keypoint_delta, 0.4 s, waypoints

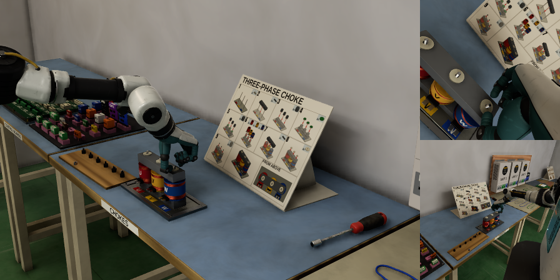R -92 562 1273, -1 100 0, 63 0 78, 13, tips 17 27 106, 17 67 108, 6 44 74, -10 41 66, -21 39 60. Base. Camera 663, 0 35 94, 100 1 0

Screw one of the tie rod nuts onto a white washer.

R465470539502499503499499494t500501499i501495499m500500498r500500498l500500498 B500500500
